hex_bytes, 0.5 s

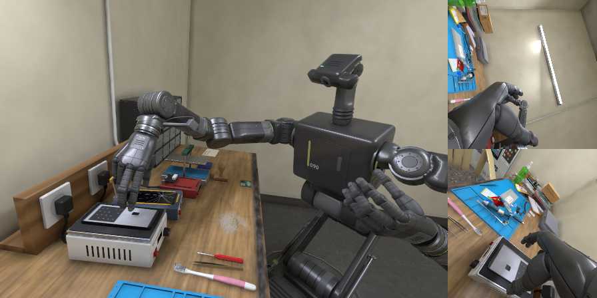R -180 278 473, -13 99 1, -5 0 -100, 90, tips 15 -6 124, 24 99 125, 6 99 125, -10 40 66, -21 39 59. L 303 165 397, -52 -57 63, 78 0 63, 89, tips 15 5 125, 21 -99 126, 4 -99 125, -13 -99 122, -27 -96 107. Camera 431, 3 31 95, 100 -9 0

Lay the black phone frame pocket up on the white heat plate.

8C06EF4F1800800800119800800800800800800800800800800800800800800800801804803800800800111800800800800800800800800800800800800800800800
